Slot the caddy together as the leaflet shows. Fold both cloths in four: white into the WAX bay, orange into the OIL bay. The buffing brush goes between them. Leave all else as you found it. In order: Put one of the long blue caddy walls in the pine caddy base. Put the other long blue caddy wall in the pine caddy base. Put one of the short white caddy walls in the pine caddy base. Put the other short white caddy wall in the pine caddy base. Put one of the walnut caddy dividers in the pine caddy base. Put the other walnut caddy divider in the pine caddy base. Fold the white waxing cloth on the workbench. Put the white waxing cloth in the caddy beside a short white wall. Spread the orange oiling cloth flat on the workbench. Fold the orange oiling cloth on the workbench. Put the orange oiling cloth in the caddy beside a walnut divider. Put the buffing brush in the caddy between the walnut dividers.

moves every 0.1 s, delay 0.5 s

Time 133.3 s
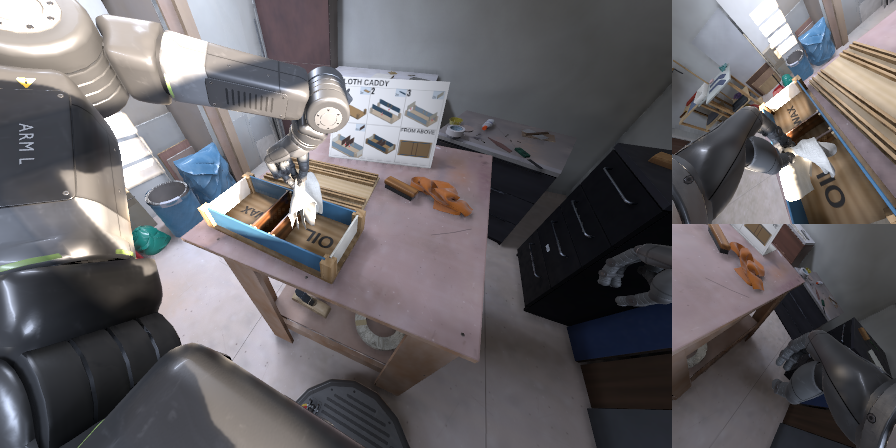C547 R623591297501600500521500598021t515529624i524564625m507565625r490540566l479539560e631539195 L472576362501600500588500453000t515466625i524452625m507451626r490457556l478458551e425508324 E526545

L466523517e477532496
L467523516501500501500e480528495
L470524515502500503500e485525496
L473523514503500504500e491519498
L477524512503500505500e494516499
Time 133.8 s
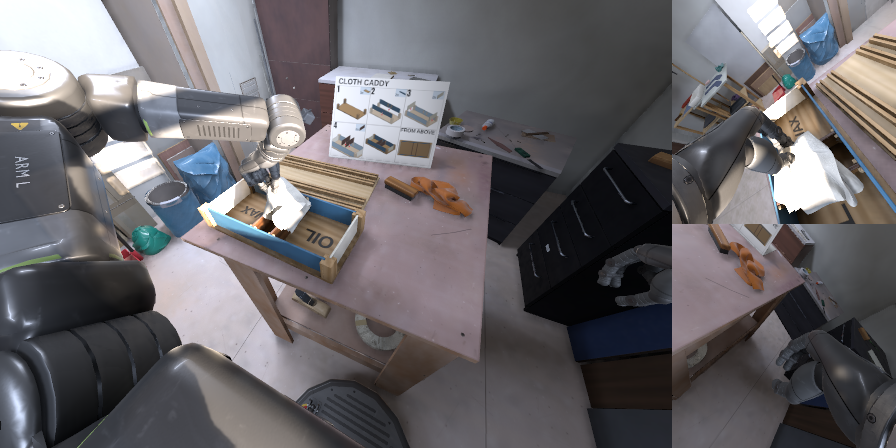C547 R623591297501600500521500598021t515529624i524564625m507565625r490540566l479539560e631539195 L454588371500600500588500453000t515466625i524452625m507451626r490457556l478458551e409521323 E526545

L479524511503500506500e498513501
L482523509503500506500e497516501
L483521508503500505500e498515501
L486518506503500504500
L489515505503500504500
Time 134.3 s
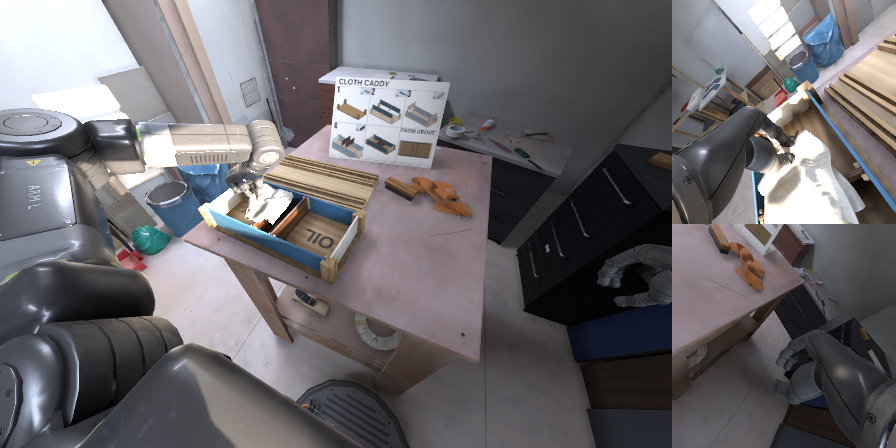C547 R623591297501600500521500598021t515529624i524564625m507565625r490540566l479539560e631539196 L437602380496600502588504453000t515466625i524452625m507451626r490457556l478458551e401535321 E526545

L494509503
hold
hold
hold
hold
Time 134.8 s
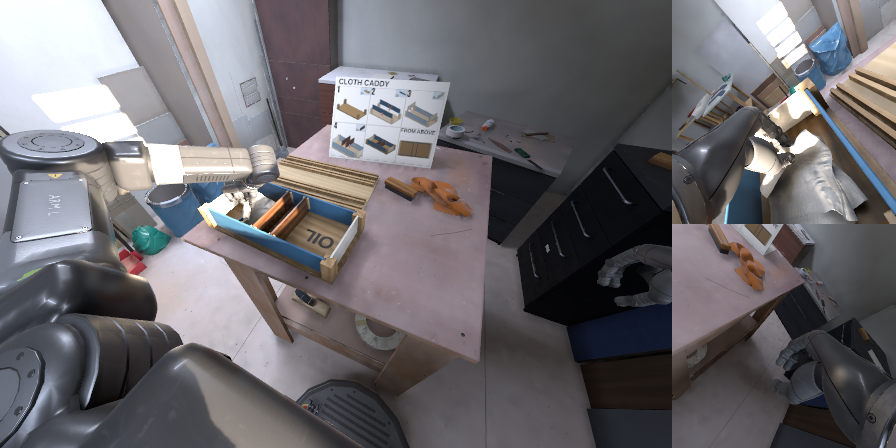C547 R623591297501600500521500598021t515529624i524564625m507565625r490540566l479539560e631539195 L428613385488599506587514453000t515466625i524452625m507451626r490457556l478458551e400541322 E526545

R495501509t500505500i500496500m500495500 Lt502479493i497507497m499507496r500500501l500500501
R490503519 Lt501489496i499499500m499498498r500500503l500500503
R484506532t500505500i500495500m500495500 Lt500500498i500489500m500489499r500504506l501502507
R479508542500501500500t500501500i500499500m500499500 Lt500504499i500486501m500487500r500503508l501502504
R476510548t500505498i499498499m499497499r500500499l500500499e496485556 Lt500506500i500485499m500488500l500501502
R475510550500501500500t500502500i500498500m500498500r500500501l500501500e492487558 Li500492500m500495501r500499503l500500502
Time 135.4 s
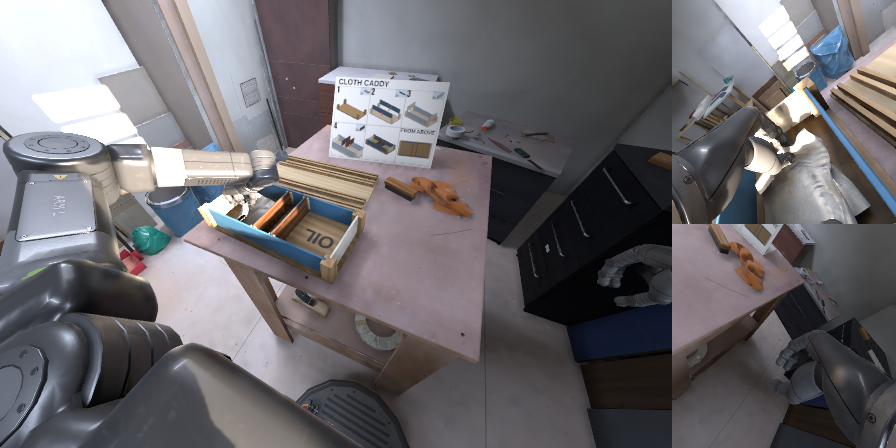C547 R623591297501600500521500598021t515529624i524564625m507565625r490540566l479539560e631539196 L427614386486599508587516453000t515466625i524452625m507451626r490457556l478458551e400542322 E526545

R475510550501501500500t500504499i500498500m500498499r500499500e488491558 Li500498500m500499500r500500502
R475510550501502500500t501508498i499496499m500496499r500500498l500501498
R475510550t500499500i500499500m500500501r501500500l500499500 Ll500500501
R475510550t500501500i500499500m500499500r500501500l500499500
R475510550501501500500t499495502i501501501m500502501r500500501l500500501 Lt500499500
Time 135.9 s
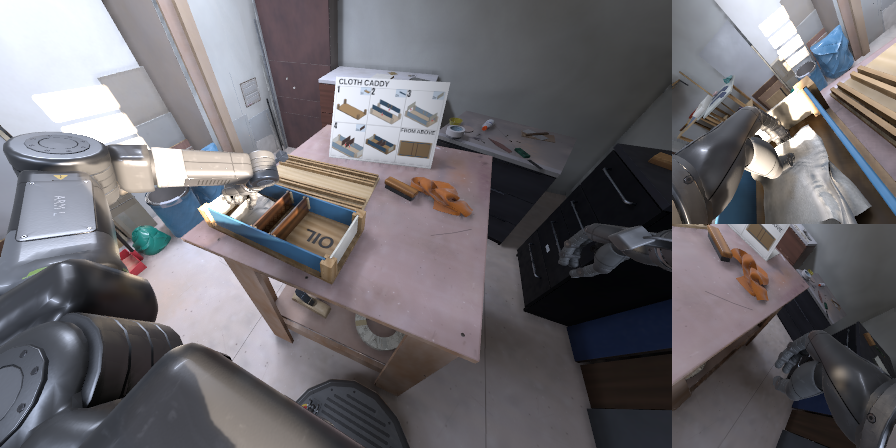C547 R615594314501600499522500598009t515535624i524559625m506559625r490540566l479539559e631533215 L427615385486599507587516454015t515468624i524439625m506438625r490460564l478460556e400542322 E526545

R475509550e471508551
R475510550501501500500e466509550
R476509550501501500500 L500497499
R476509550501502500500 L501490498l501501501
R476510549 L502480498
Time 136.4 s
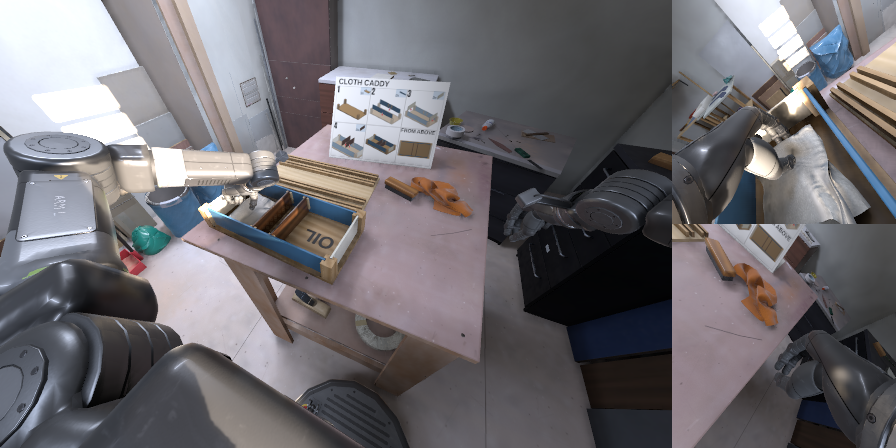C547 R603600340500600499524501597002t516539623i523557625m506556625r491540565l478539559e623532244 L427615385486599507587516454019t515470624i524437625m506437625r490460566l478460559e400542322 E526545

R478512545 L502470497
R481515541501501500500 L503462496500501500500t500498500i500503500m500502500
R489518526 L509460494499504500500t500496500i500505500m500505500
R495521512 L517463491499510500500t500496500i500505500
R501520503 L530473486498519500500t500499500i500501500m499500500e496491495
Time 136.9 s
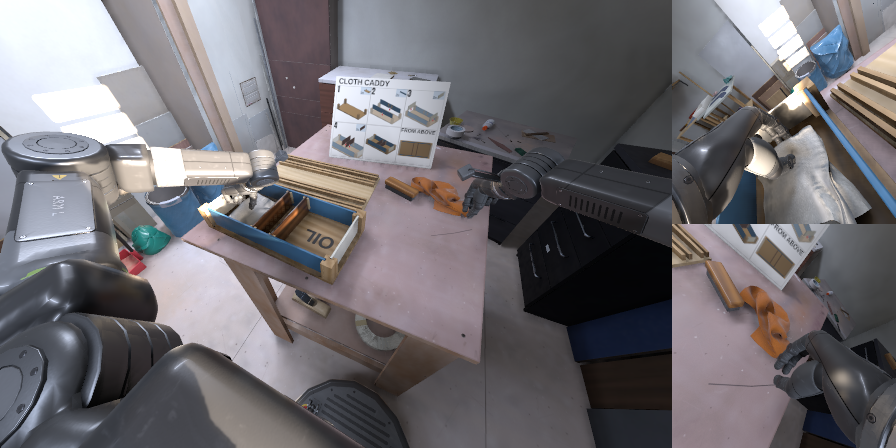C547 R590606366500600499526501597006t515536625i524557625m506557625r490540566l478539559e606538268 L427614385486599507587516453018t515469624i524437625m506437625r490460566l478461559e400542321 E526545

R502517500 L541484481497527500500t501494499i500503499m500502499r500499499l500500499e497493496
R502509499 L548491479497533499500t500499500i500501500m500502500r500499500l500499500e497495496
L550493478497534499500t500497499i500503499m500502499
L549493479497534499500t501492497i499505498m500504498r500500498l500500498
L549493479496534499500t500499500i500501500m500501500r500501500l500501500
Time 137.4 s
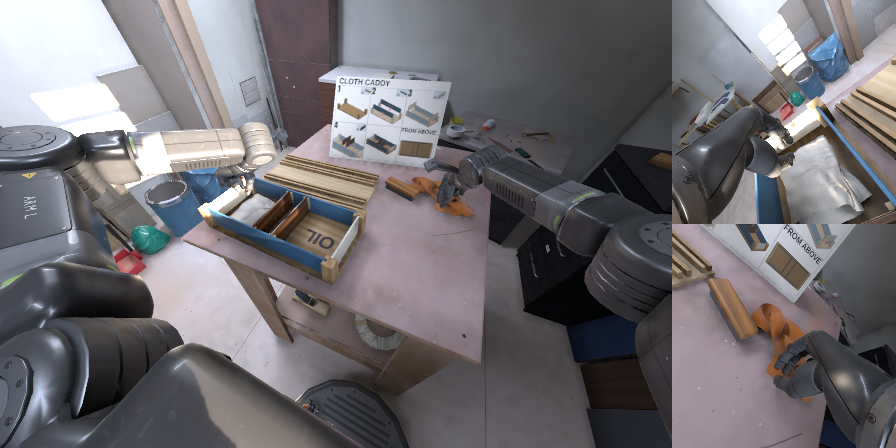C547 R582614382499600499527501596006t515536625i524557625m506557625r490540566l478539559e587551282 L430598383487599507585515450012t515467624i524440626m506440625r490460566l479461560e398538318 E526545

L549493479496534499500t500496499i500501500m500502500r500500499l500500499
L549493479496533499500t500493498i499503499m500503499r500500497l501499498e504493503
L549493479497533499500t499504501i500498500m500499501r500500501l500500501e508492505
L550493479497534498500i501497501e510493506
L549493479496534498500i501497501r500500502l500500502e512493507
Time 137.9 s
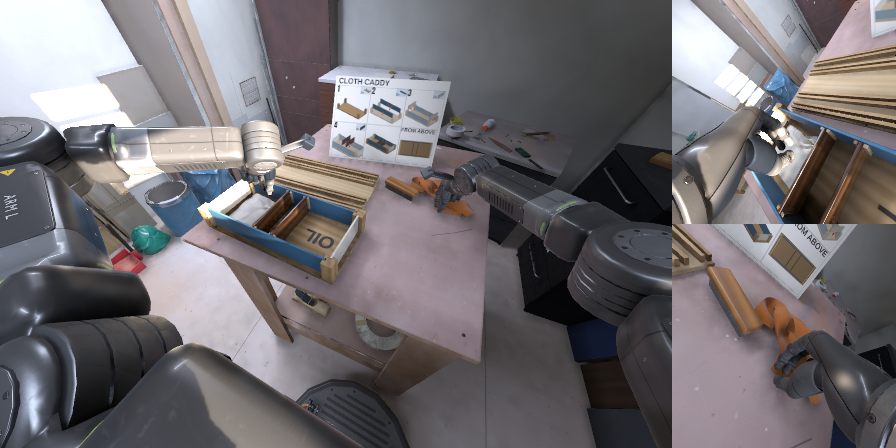C547 R582619383500600500527500596006t515536625i524557625m506557625r490540566l478539559e585554283 L454591374492599508545511412002t515461623i523445624m506443624r490459566l479460559e396536317 E526545

L549493479496533499500t500503501
L546493481497531499500l501500500
L543494482497529498500
L533495486497523498500
R500499498 L522496490498515499500
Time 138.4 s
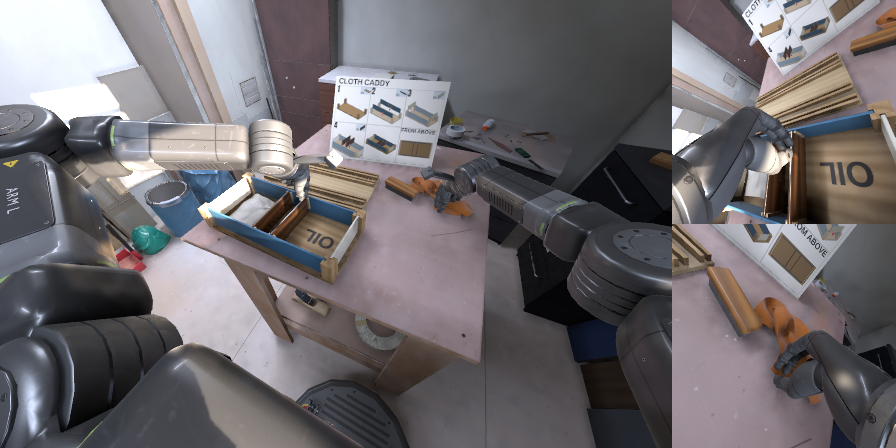C547 R582619384500600500527500596006t515536625i524557625m506557625r490540566l478539559e585554283 L479588363497600505487505401002t515461623i523444625m506444625r490460566l478461559e400533319 E526545

L511498494499507500500
hold
hold
L500499499500500499500
hold
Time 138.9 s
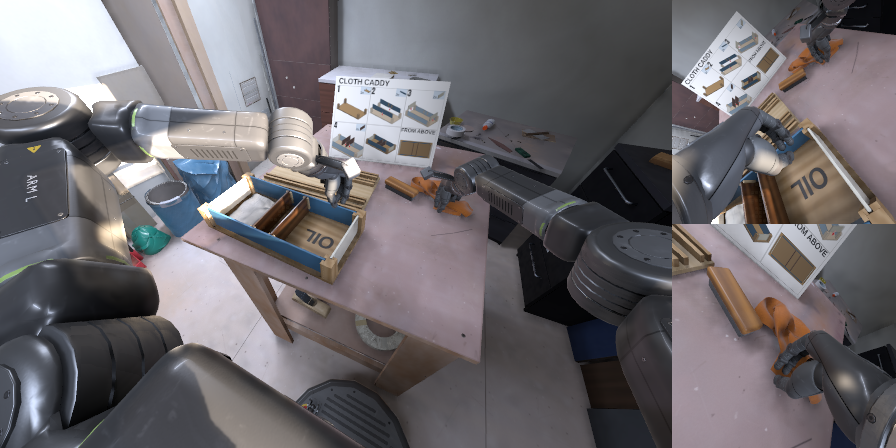C547 R581619384500600500527500596006t515536625i524557625m506557625r490540566l478539559e584554283 L501586354500600500439500420006t515464624i524443625m506443625r490460566l479461559e407530324 E526545

hold
hold
hold
R501499497
R502499497
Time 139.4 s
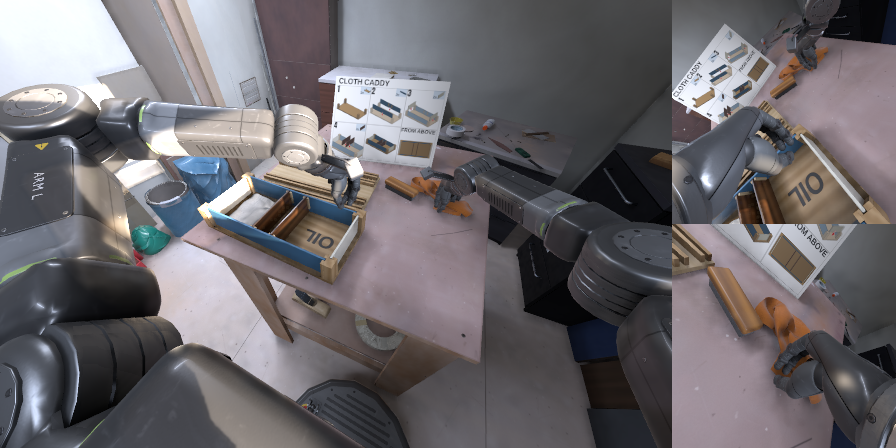C547 R581619383500600500527500596006t515536625i524557625m506557625r490540566l478539559e585554283 L503586353500600499434500424006t515464624i524443625m506443625r490460566l479461559e409529325 E526545

hold
hold
hold
hold
R500500498
R500501498
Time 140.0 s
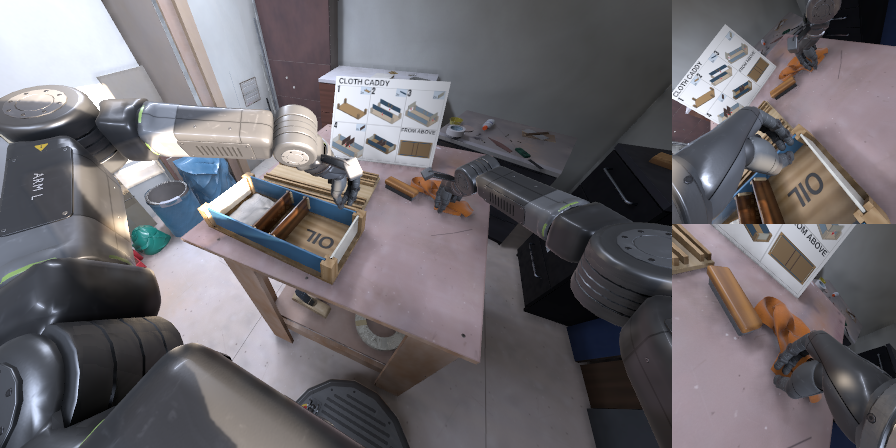C547 R582620383500600500527500596006t515536625i524557625m506557625r490540566l478539559e585554283 L503586353500600499434500425006t515464624i524443625m506443625r490460566l479461559e409530325 E526545

R500502498
R500502495i500501500
R498502487
R497502478
R495502469
R493502463
R492502460
R491502460
R489502461i499499500
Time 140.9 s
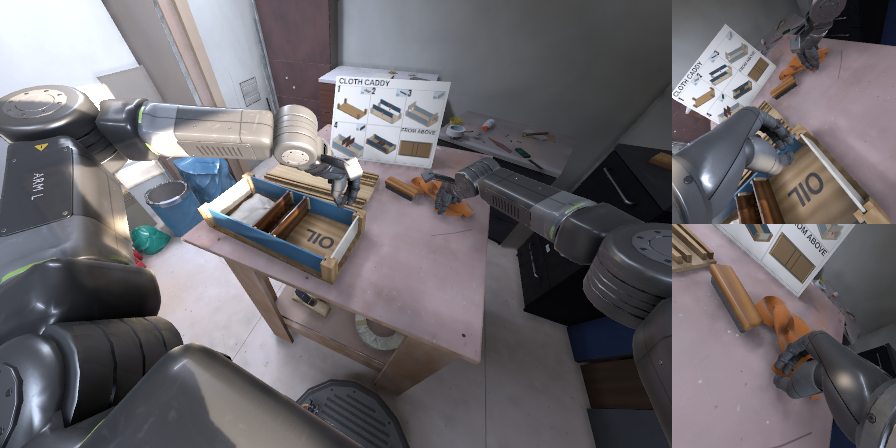C547 R581620381500600501527499596007t515536625i524558625m506557625r490540566l478539559e588553282 L504586353500600499434500425006t515464624i524443625m506443625r490460566l479461559e409530325 E526545

R486502461
R484502462
R481502462t500501500
R477502464i501500500
R474502465
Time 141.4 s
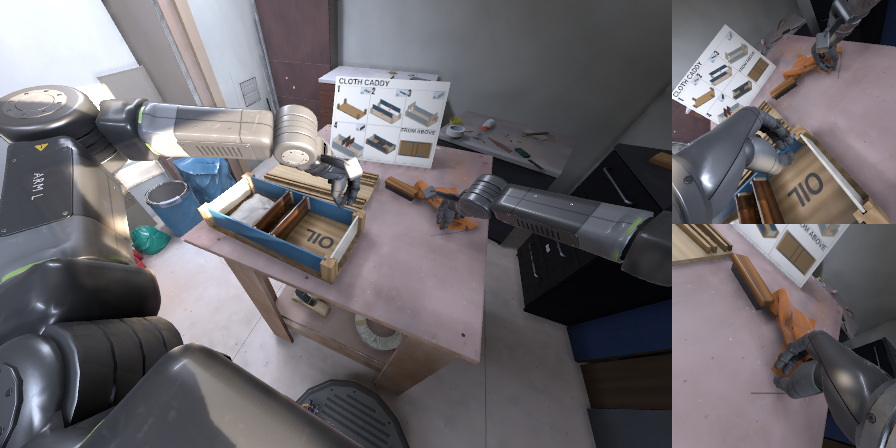C547 R577620364500600501527499596006t515536625i524558625m506557625r490540566l478539559e602546273 L503586353500600499434500425006t515464624i524443625m506443625r490460566l479461559e409530325 E526545

R473502466
R471502467t500499500
R470502467
R469502467
R470502467t500499500i500501500
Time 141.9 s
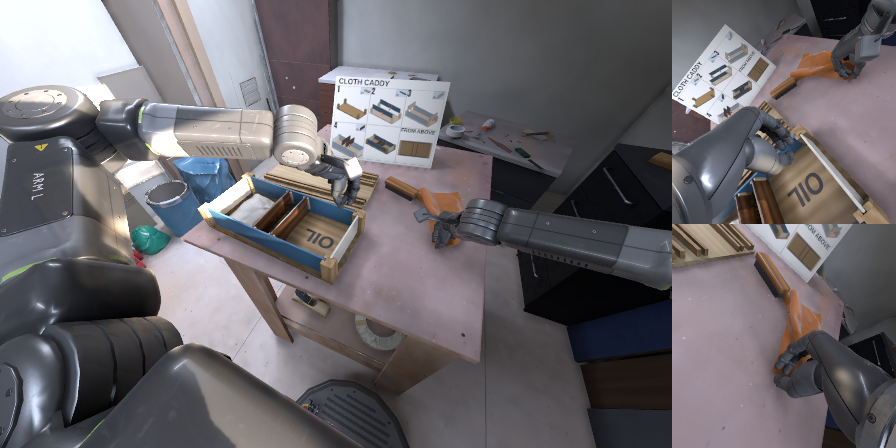C547 R568620346500600501528499596005t515537624i523557625m506557625r490540566l478539559e610543266 L503586353500600499434500425006t515464624i524443625m506443625r490460566l479461559e409530325 E526545

R470502467
R470502467
R472502469
R477502475
R484502481
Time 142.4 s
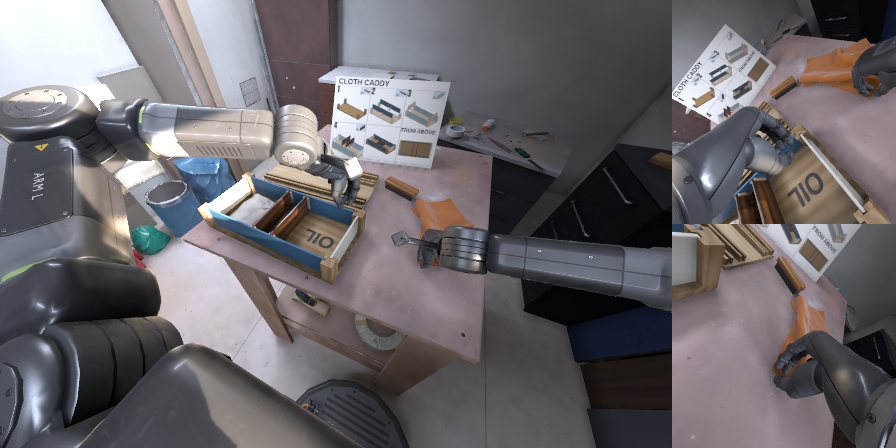C547 R553620331500600501528499596005t515537624i524557625m506557625r490540566l478539559e610545265 L503586353500600499434500425006t515464624i524443625m506443625r490460566l479461559e409530325 E526545

R492502489
Ri500500501
hold
hold
R500493498t500499500i500502500m500502500e500492500 L505501496t500502500i500498500m500497500
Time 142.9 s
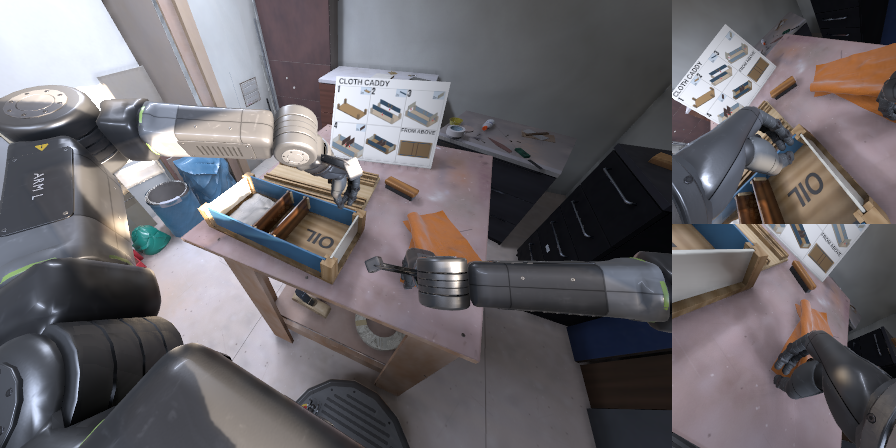C547 R540620318500600501528499596006t515536624i524557625m506557625r490540566l478539559e606547269 L504586353500600499434500425006t515464624i524443625m506443625r490460566l479461559e409530325 E526545

R501484499t500498500i500503500m500503500 L509504491
R506474507499499500500m500502500 L516509485500501500500m500498500e515495507
R513472516499498500500i500501500 L521512480
R523480528500496500500 L526515476
R529492537500495501500e510494489 L528517474501501500500
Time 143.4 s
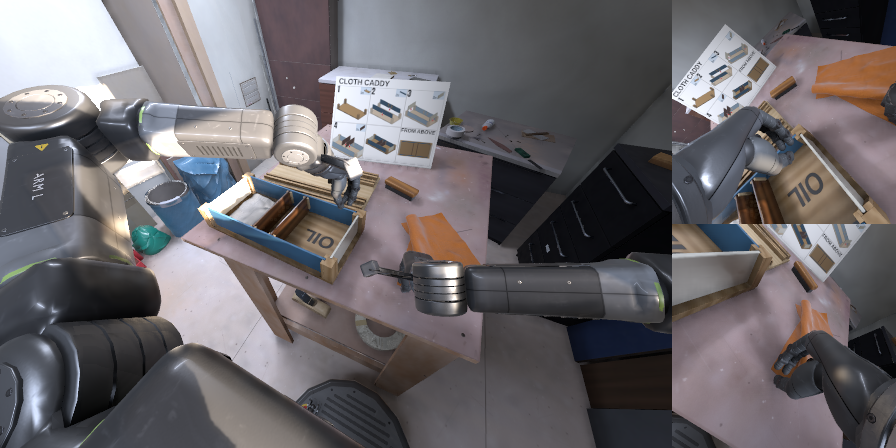C547 R539619316500600501528499596006t515536624i524557626m506558625r490540566l478539559e605548270 L504586353500600499434500424006t515464624i524443625m506443625r490460566l479461559e409530325 E526545

R533499543500494501500 L530518472
R533500544500494500500 L529518472500502500500
R532501543500494500500 L529518473
R532501543501494500500e498504502 L529518473e541504510
R532501544501494500500e495505506 L529518472500501500500
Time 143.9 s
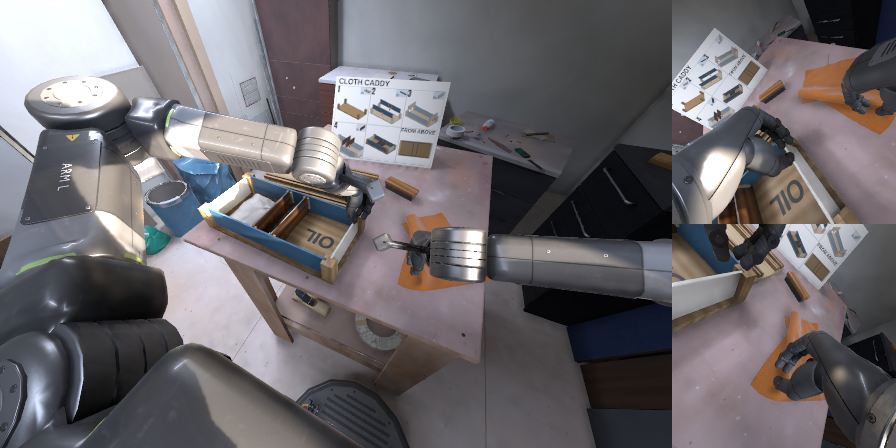C547 R545609325500600500524500597010t515534624i524560626m506560625r490540566l478539559e608541267 L513592345500600500434500425010t514466624i524441625m506440625r490460566l479461559e417528329 E526545

R533500544501494500500e492506509 L529518472
R531500543501495500500e490509510 L527517475500501500500
R532501543501495500500e486513514 L524519477500501500500
R528505539500495500500e482518517 L517520482
R524509534500495500500e480519516 L510520489
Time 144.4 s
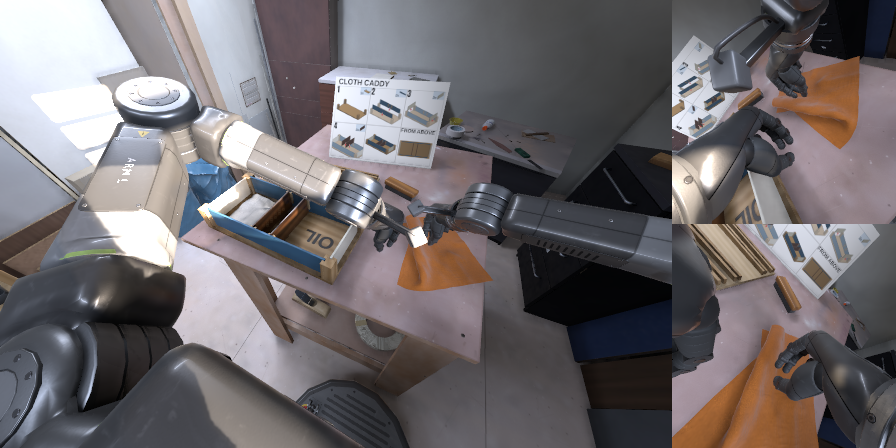C547 R562611347500600499513501599010t515534624i524560626m506560625r490540566l478539559e610542265 L528602331500600500432500427010t514466624i524441625m506440625r490460566l479461559e436530336 E526545

R515515522 L505519494
R507520510501498499500 L501517497
R501520502 L500514498
R499516499 L499511499
R499509498 L499506499
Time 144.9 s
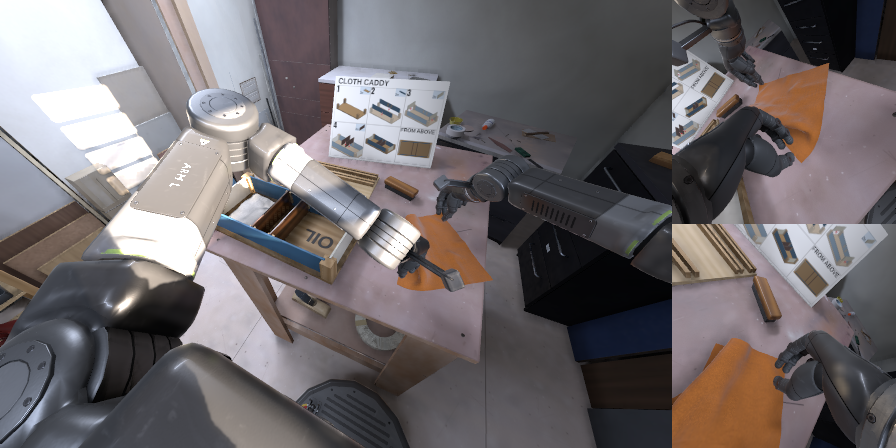C547 R577612369499600498504502600010t515534624i524560626m506560625r490540566l478539559e603547271 L539612320500600500431499428010t514466624i524441625m506440625r490460566l479461559e455535338 E526545

hold
L500500500500501500500
hold
L500500500500500500500
Lm500500501
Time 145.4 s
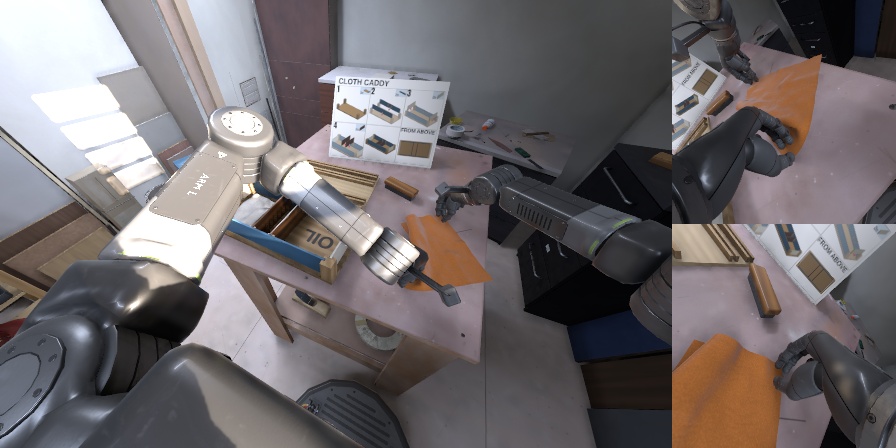C547 R581620374500600500501500600010t515534624i523559625m506560625r490540566l478539559e599554275 L540620319500600500431499428010t514466624i524441625m506440625r490460566l479461559e459542339 E526545

R499504498
R499503498 L500501500
Ri501501500 Li499499501m500499501
R500502495499503500500 L495501499500499500500
R501502490499507500500t501501500 L488501499500498500500m500498501
R503502484499511500500 L480501499500497500500m500498500
R504501479499514500500 L476501498500496500500
R505501476499517499500t500499501 L474501498500496501500i501499500
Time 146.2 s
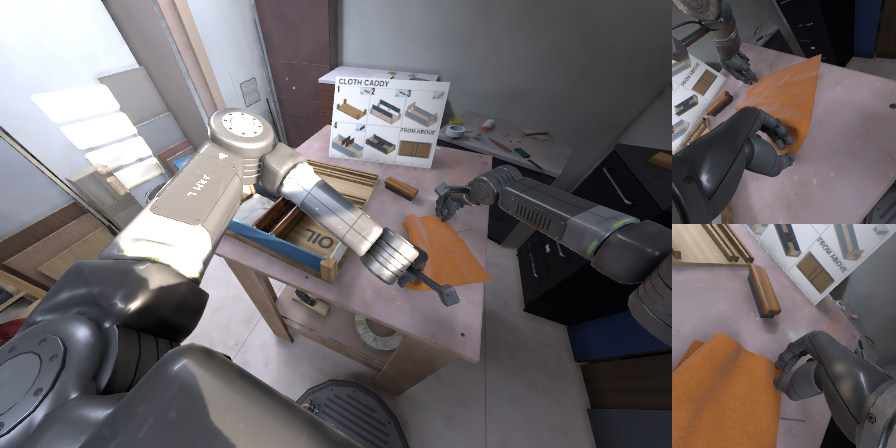C547 R581620374500600500501500600010t515534624i523559625m506560625r490540566l478539559e599554275 L541620320500600500431500428009t514466624i524442625m506442625r490460566l479461559e459542339 E526545

R505501475499518499500i499499500 L473501499500496501500m500499501
R505501475499518500500 L473502499500496501500
R505501476499518500500 L473502499500495501500
R505501478499517500500t499498500 L475502498499495501500
R504501481499514500500t499497500 L477502498499496501500i500501499m501500500
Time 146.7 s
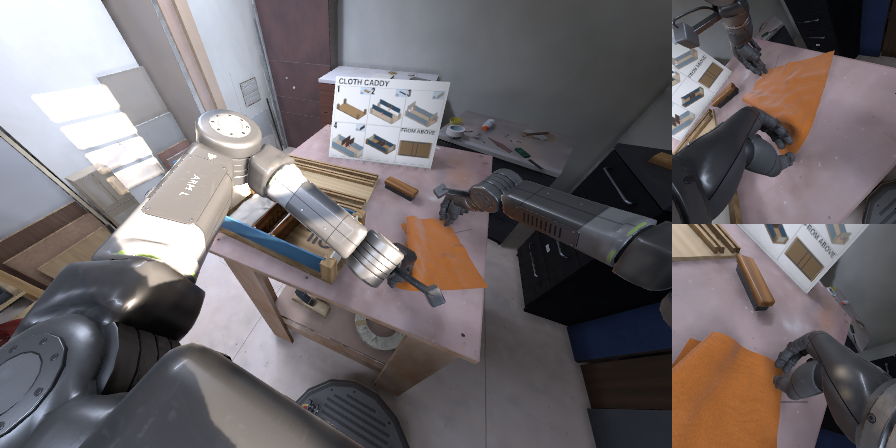C547 R582620368499600499517501598009t516535624i524560625m506560625r490540566l478539559e603551272 L533620319501600500434501425011t514466624i523440626m506440625r490460566l479461559e454543339 E526545

R502501486500510500500 L483502498
R501501492 L490501498500499500500i500501500
hold
L499501499m499500501
hold
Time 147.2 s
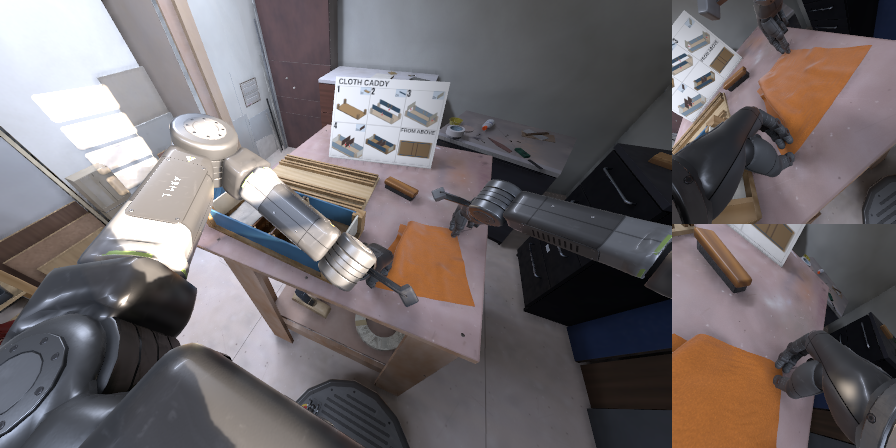C547 R585620357499600499546501589009t515535625i524559625m506560625r490540566l478539559e608548268 L521620320500600500440500420011t514466624i524440626m506440626r490460566l479461559e443544339 E526545

L499500499t500502500i499498500m499498501
L499492499m500497500
L500482501i500497500m500496500
L506473509i500499500m500498500e498480497
L513472519m500501500e500476497
L522481533m500501500
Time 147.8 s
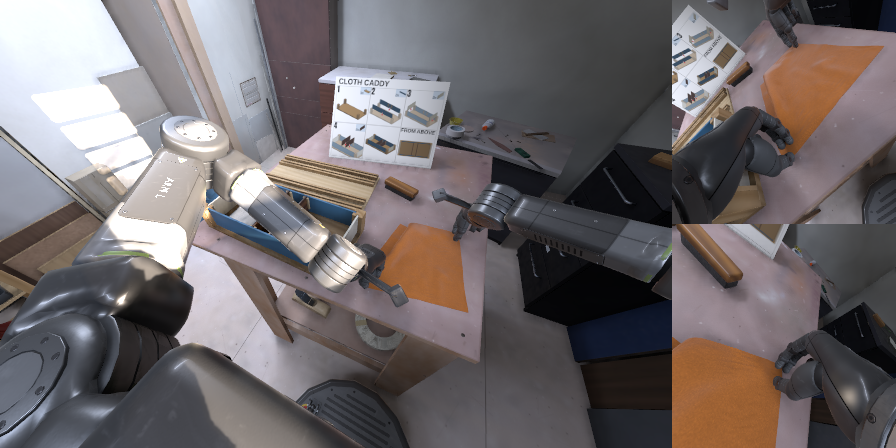C547 R585620355499600500551501586010t515534624i524559625m506560625r490540566l478539559e609548266 L518620319501600500441501419010t515466624i524441625m506441625r490460566l479461559e439545339 E526545

Rt499500500 L528493542
L530500548500499501500
L531501549e521499502
Ri501501500 L531500548e521501502
L530501547e522504502
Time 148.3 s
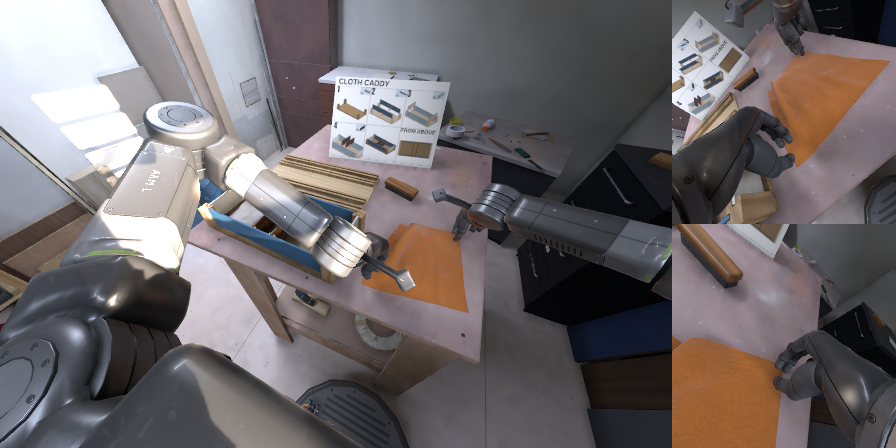C547 R585620355499600499551501586011t515534624i523559625m506560625r490540566l478539559e609548266 L519612322500600500441500419015t514468624i523438625m506438625r490460566l479461559e438538338 E526545

L528505544e523508502
Ri500501500e498499502 L525508540e525509502
L517513526e519512501
Rt500501500 L509519513e511512500
Rt501500500 L502523503
